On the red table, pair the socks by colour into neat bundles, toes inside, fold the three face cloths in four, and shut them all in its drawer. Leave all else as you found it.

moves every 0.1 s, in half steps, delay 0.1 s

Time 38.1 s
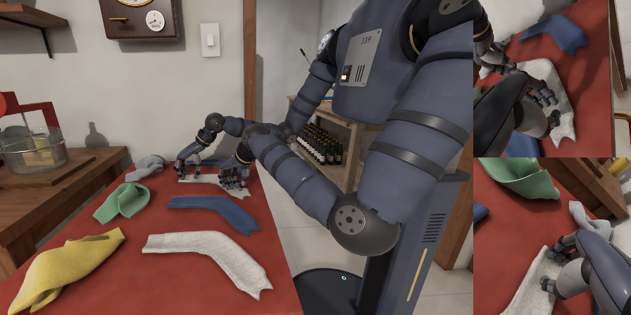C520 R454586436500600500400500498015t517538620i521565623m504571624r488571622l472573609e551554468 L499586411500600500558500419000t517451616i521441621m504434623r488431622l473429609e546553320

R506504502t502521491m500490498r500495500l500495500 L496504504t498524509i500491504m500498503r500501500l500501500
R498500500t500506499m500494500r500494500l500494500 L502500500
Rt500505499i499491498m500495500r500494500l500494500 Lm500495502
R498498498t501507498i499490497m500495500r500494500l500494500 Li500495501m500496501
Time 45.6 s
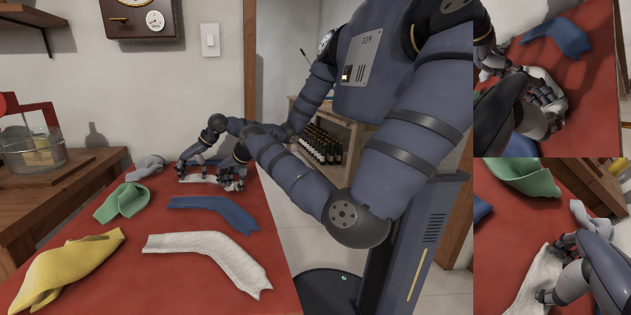C520 R456586436499600500400499498064t515506624i521585625m504584625r488580622l472581610e552555469 L497586415499600501558501419037t516476623i521425625m504424625r488421622l473419609e545552323

Rr500499500 L498510502t499510501i501494501m500496501r500499500l500499500
L498510502t500501500i501499501m500499501r500502500l500502500
L498510502
L498510502r500505500l500505500
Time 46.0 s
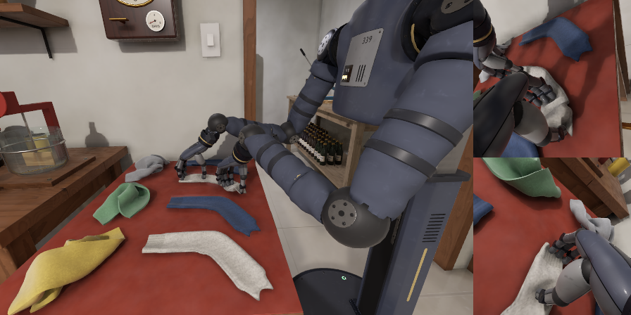C520 R456586436499600500400499498064t515506624i521585625m504584625r488579622l472581610e552555469 L497586415499600501558501419048t515485624i521422626m504422625r488421622l473419609e545552324

L498510502t501490499i500504499m500501500r500506500l500506500
L498510502t501480497i500509499m500504500
L498510502t502469492i499516497m500508499r500504500l500503500
L498510502t503467488i499520496m500511498r500504500l500503500
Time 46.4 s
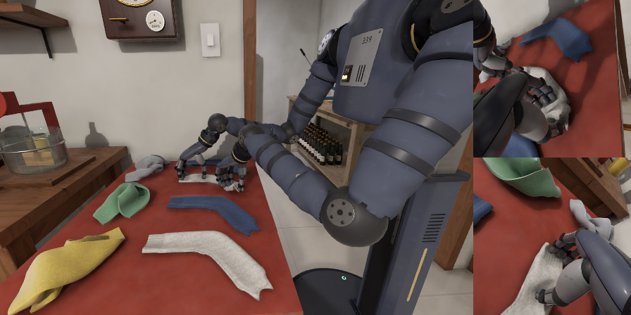C520 R456586436499600500400499498064t515506624i521585625m504584625r488579622l472581610e552555469 L496586416499600501558501419024t516466622i521429625m504426624r488427622l473425609e544552324

Lt502478492i500517496m500510498r500506500l500506500
L498508500t501495499i500510498m500507499r500507500l500507500
L498508500t499505503i500507499m500503500r500507500l500507500
L500510502t499507504i500505500m500502501r500506500l500506500
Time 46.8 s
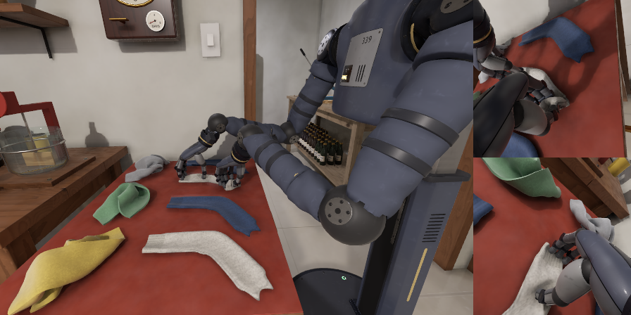C520 R456586436499600500400499498064t515506624i521585625m504584625r488579622l472581610e553555469 L496586416499600501558501419001t517452617i520437624m504436623r488434622l472432609e544552325

L498512502t499509504i500503500m500500501
Lt499507503r500503500l500503500
L500512500m500499501l500502500
L500512500t500501501m500500501l500502500
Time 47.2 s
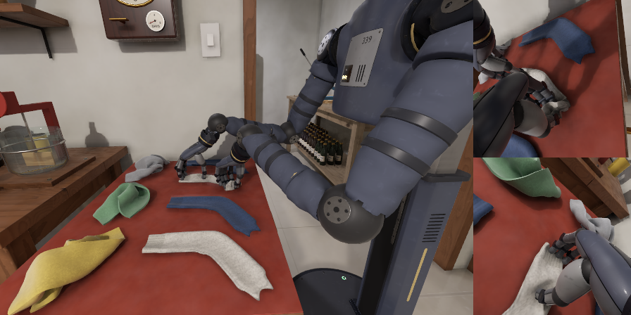C520 R456586436499600500400499498064t515506624i521585625m504584625r488579622l472581610e553555469 L496586417499600501558501419008t516461621i520439624m504437623r488439622l472437609e544552326

L500512500t501493498i500504499m500501500
L498512500t502485495i500508498m500503500r500501500
L498512500t503479491i500512497m500505499l500501500
L498512500t503478489i500514496m500506499r500502500
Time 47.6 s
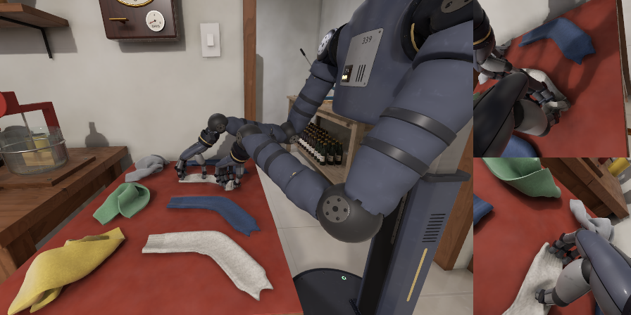C520 R456586436499600500400499498064t515506624i521585625m504584625r488579622l472581610e553555469 L495586417499600501558501419002t516457621i520441624m504441623r488440622l472438609e543552326

Lt503475486i500516494m500507498r500502500l500502500
L500512502t503474486i499516494r500503500l500502500
L500512502t504472484i499517493m501507497l500503500
Li499518493r500502500
L498512500t504472484r500502500
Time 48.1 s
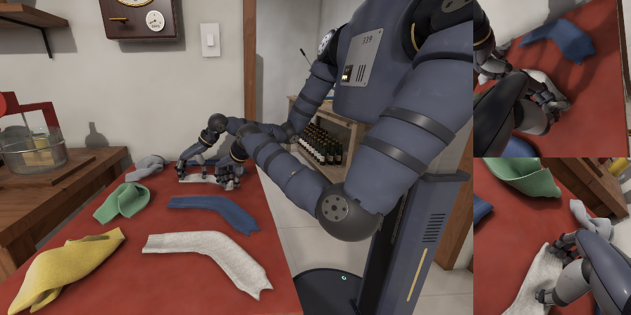C520 R456586435499600500400499498064t515506624i521585625m504584625r488579622l472581610e553555469 L495586418499600501558501419000t516457621i520441624m505442623r488443622l472442609e543552327

Lm500507498
L500510500t504471484i499519493l500501500
Lm500508497
Lt504470483i499520492r500501500l500502500
Li499521492m500508497r500502500
Lt504469483
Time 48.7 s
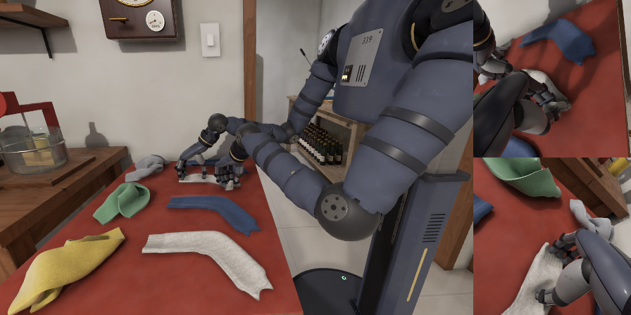C520 R456586436499600500400499498064t515506624i521585625m504584625r488579622l472581610e553555469 L495586418500600501558501419000t516457622i519442625m504443624r488445622l472443609e543552327

hold
Li504521491m501509496l500501500
Lt506468482i504522491r500501500l500502500
Rt500505500i500498500m500498500
R504510502t501509500i500496500m500497500
R506510502t501516500i500492500m500495500
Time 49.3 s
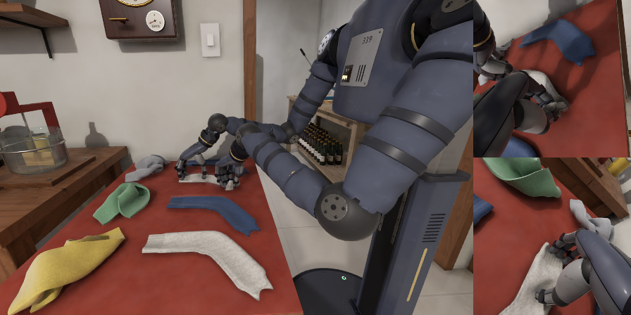C520 R457586435499600500400499498063t515506624i521585625m504584625r488579622l472581610e553555469 L495586418499600501558501418000t514457622i516442625m503444624r488447622l472446609e543552327

R506512502t502526497i500487499m500493499r500499500l500499500 Lr500501500
R504512502t502531495i500484498m500491499r500497500l500497500
R504512504t501524495i500487498m500491499r500494500l500494500 Lm501510496
R504510504t500512497i500493499r500494500l500494500
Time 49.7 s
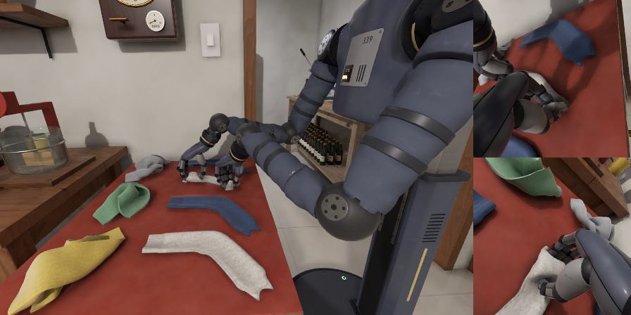C520 R458586435499600500400499498027t517531622i521570624m504575624r488577622l472579610e554555469 L495586418499600501558501418000t514457622i516442625m503444624r488448622l472446609e543552327

R506508504t499496501i500500501m500499500r500497500l500497500
R508508502t499486504i500506502m500502502r500501500l500501500 Lt506467481i503523490
R508508502t498482504i500508502m500504502r500503500l500503500
R506510502t499487503i500505501m500501501r500501500l500501500
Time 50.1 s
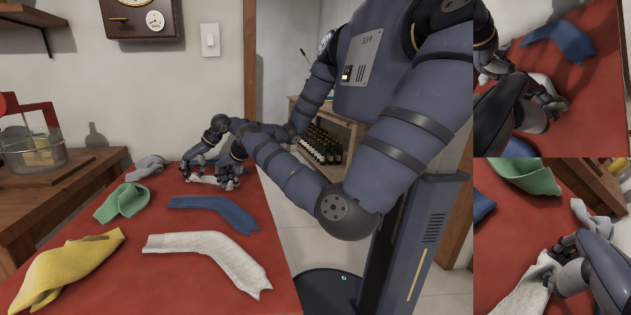C520 R459586436499600500400499498027t516530622i521569625m504573624r488574622l472575610e555555469 L495586418499600501558501419000t516457622i520441625m504445625r488448622l472446609e543552327

R506510502t499490502i500504501m500500501 Lr500501500l501501500
R508512502t500496501i500501500r500496499l500496500
R508512502t500504500i500497500m500499500r500494499l500494500 Lm501508496
R508512504t501513498i500492499m500497499
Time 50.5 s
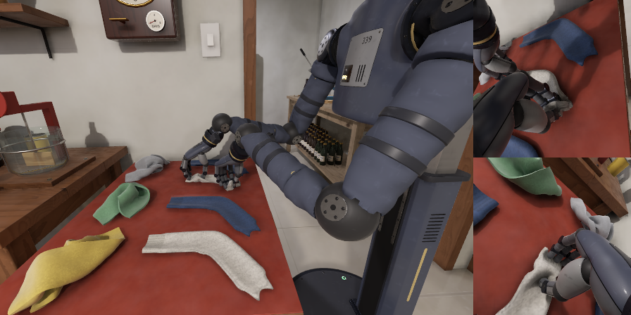C520 R460586435499600500400499498036t515523624i521574625m504574626r488572622l472574610e556556470 L495586418499600501558501419000t517456622i523442626m504446624r488449622l473447609e543552327

R508512504t502523494i500487497m500494498
R508510502t504532488i500482495m500490498r500497500l500498500
R506508502t503525489i500485495m500491498r500496500l500497500
R506506502t502514494i499490497m500493499r500495500l500495500
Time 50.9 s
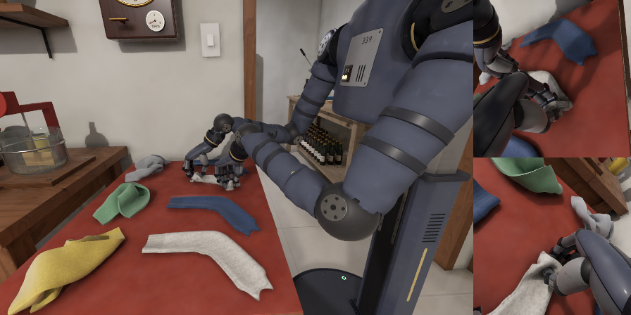C520 R462586436499600500400499498002t517546618i521561623m504566623r488568621l472570610e557556470 L495586418499600501558501419000t518456622i523442626m504446624r488449622l473447609e543552327

R508508502t501509497i499490498r500495500l500495500
R508508502m500497500l500496500
R508510502m500497500r500496500l501496500
R508512502i500488497m500496500r500497500l501496500
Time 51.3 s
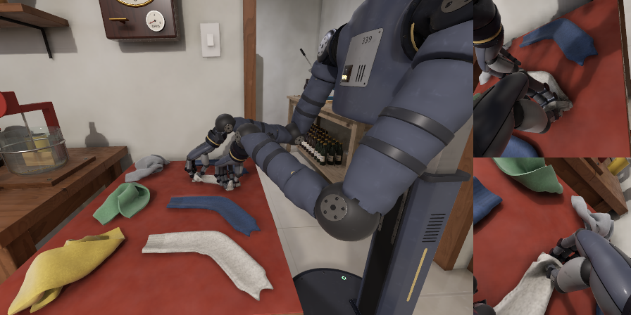C520 R463586436499600500400499498000t517547619i521561624m504561623r488562621l472564610e559556470 L495586418499600501558501419000t518456622i523442626m504446624r488449622l473447609e543552327

R508512502r500497500
R508512504t502514494i500486496m501495499r500498500
R508512502t502516493i499485495r500498500l500498500
R508512502t502519490i499483494m501494498r500498500
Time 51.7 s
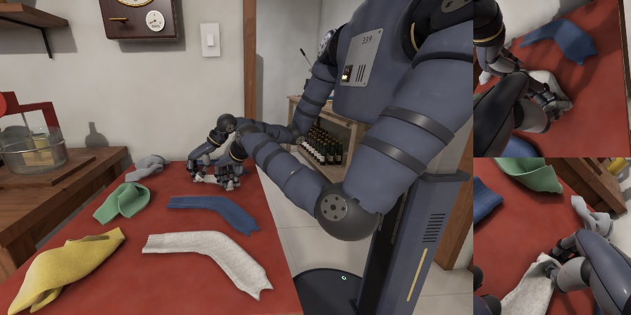C520 R464586436498600500400498498000t517547619i522560625m504559624r488559621l473561610e560557471 L495586418499600501558501419000t518456622i523442626m504446624r488449622l473447609e543552327

R508512502t503522488i498480492m500493497r500498500l500498500
R508514502t503522487i499479492m500492497r500498500l500498500
R506512502t503523486
Rt503523486i499478491m500492497r500498500
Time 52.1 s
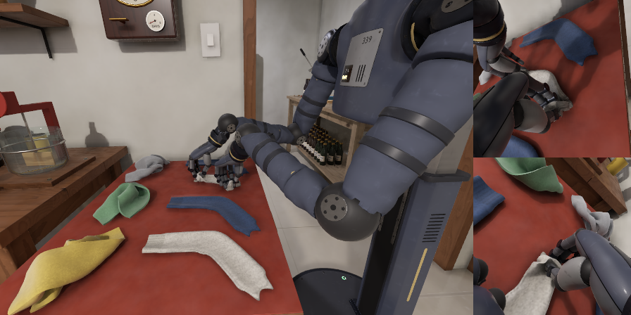C520 R465586436498600500400498498000t517548620i522560625m504558624r488556621l473558610e560557471 L495586418499600501558501419000t518456622i523442626m504446624r488449622l473447609e543552327

Rt503524486l500499500
Ri497478491m501492497
Rm501492497l500499500 L502514500t503468481
Rr500499500
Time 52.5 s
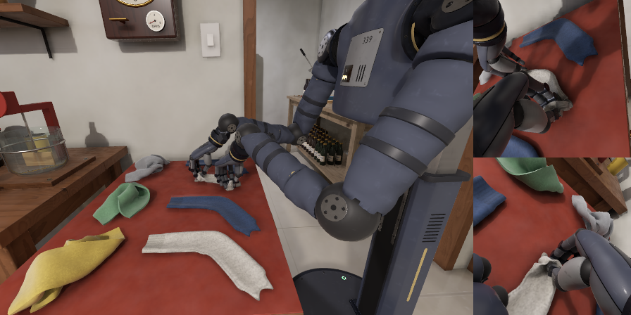C520 R465586435498600500400498498000t514549619i516561625m503558624r488555621l473557610e560557471 L495586418499600501558501419000t518456622i523442626m504446624r488449622l473447609e543552327

Rt506524486l500499500
Ri504476490
R500512504m501491496
hold
hold
Rt506525485
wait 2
Rl500499500
hold
Rr500499500
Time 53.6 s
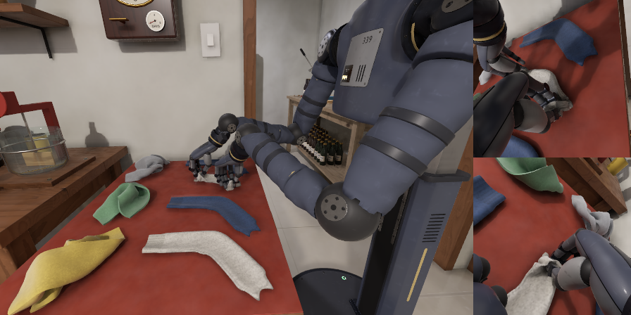C520 R465586436498600500400498498000t514548620i516561625m503557624r488554621l472555610e560557471 L495586418499600501558501419000t518456622i523442626m504446624r488449622l473447609e543552327

hold
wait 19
R502504502 L502506500
R502494502 L504496500
R500474500 L504478498
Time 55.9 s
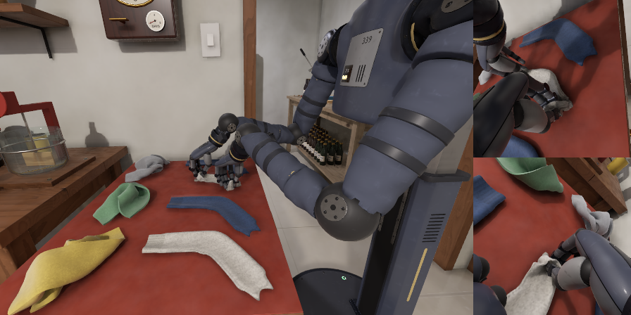C520 R466586436499600500400499498000t515549620i516561626m503557624r488553621l472555610e560557471 L495585418500600500558500419000t518456622i523441626m504446624r488449622l473447609e543552327

R498454496 L504458496
R499448490 L502450492
R501454484 L501454488
R501464474 L501462480
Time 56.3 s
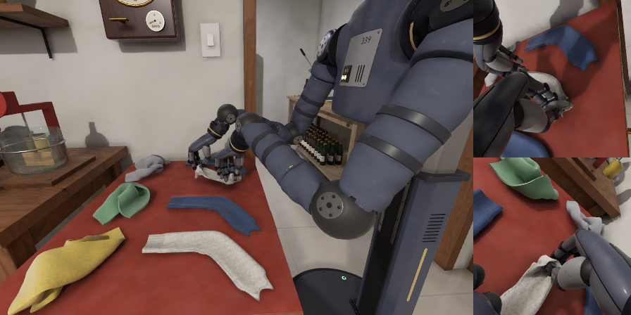C520 R465576434499600500400499498000t515549620i516561626m503557624r488553621l472555610e556556470 L495576416500600500558500419000t518456622i524441626m504446624r488449622l473447609e541550326

R498472466 L502472470
R499476454 L504478456
R503478444500498500500 L503478448500498500500
R502480434 L505482438
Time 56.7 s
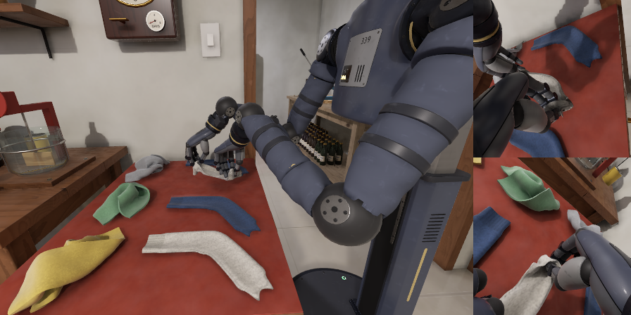C520 R465570425500600500400500497000t515549620i516561626m503557624r488553621l472555610e552556464 L496570408500600500559500419000t518456622i524441626m504446624r488449622l473447609e541549319

R502484430500498500500e468492472 L504484432
R502486426500498500500e459484488 L504488430500498498500
R502488426500498500500e454478495 L502490430
R502492428500498500500e454474495 L502492430
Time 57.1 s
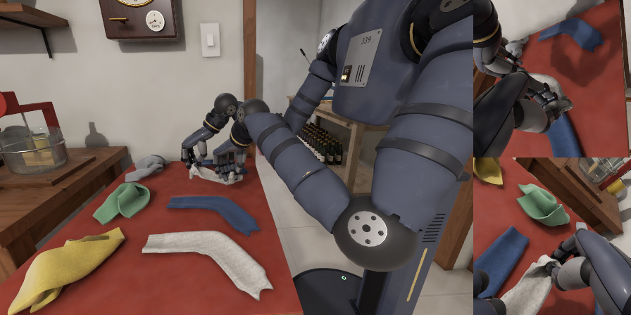C520 R466567409499600500400499496000t515549620i516561626m503557624r488553621l472555610e544553460 L497568393500600501560500420000t518456622i524441626m504446624r488449622l473447609e544547306

R502496430500498500500e454472495 L504494432498498500500
R502498434e459476488 L504500436
R505502438498496500500 L505502440500498500500
R507504438 L507504440500498500500
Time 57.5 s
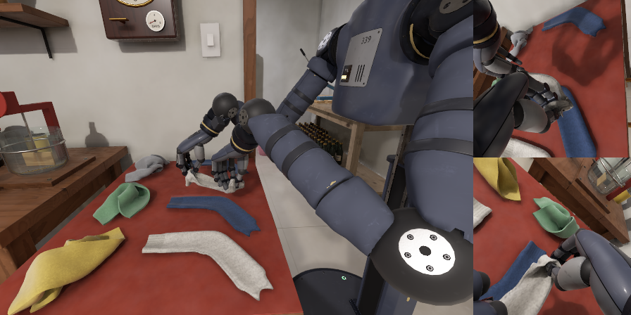C520 R466567395499600500400499494000t515549620i516561626m503557624r488553621l472555610e536548457 L497567379500600500561500420000t518456622i524441626m504446624r488449622l473447609e550544294

R508506435 L509508439
R508508435500498500500 L509510439500498498500
R509512437 L507512440
R509514437500498500500 L507514440500498500500
